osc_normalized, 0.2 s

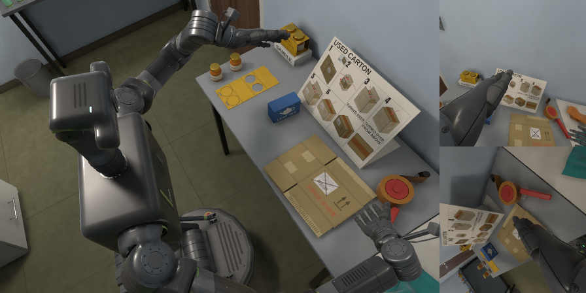R 589 -159 240, -8 99 -7, 39 -3 -92, 30, tips 55 104 75, 27 144 97, 5 153 102, -18 145 97, -40 120 89. L 459 223 465, 40 -63 -67, -80 -59 8, 30, tips 55 -104 74, 27 -144 97, 5 -153 102, -17 -145 97, -39 -121 88. Base. Camera 224 -385 1123, 2 51 -86, 95 -27 -14

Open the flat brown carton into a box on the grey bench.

[-0.003, 0.001, -0.076, 0.000, 0.000, 0.000, 0.37, 0.000, 0.000, 0.000, 0.000, 0.000, 0.000, 0.000, 0.000, 0.000, 0.000, 0.000, 0.000, 0.000, 0.000, 0.000, -0.009, -0.008, -0.101, -0.210, 0.128, 0.028, 0.39, 0.000, 0.000, 0.000, 0.000, 0.000, 0.000, 0.000, 0.000, 0.000, 0.000, 0.000, 0.000, 0.000, 0.000, 0.000, 0.000, 0.000, 0.000]
